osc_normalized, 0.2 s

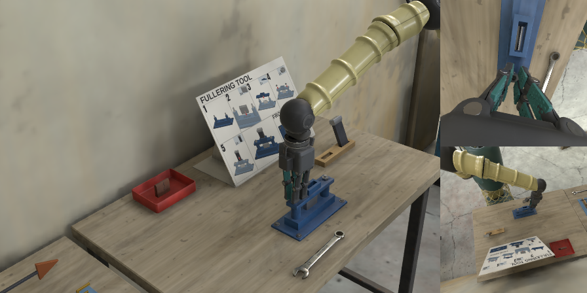R 684 167 113, 0 0 -100, -92 39 0, 12. Base. Camera 223 1330 988, 44 -74 -50, -87 -48 -5

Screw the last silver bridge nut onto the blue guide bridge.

[0.001, -0.002, -0.002, 0.001, 0.007, -0.644, 0.88, 0.000, 0.000, 0.000]
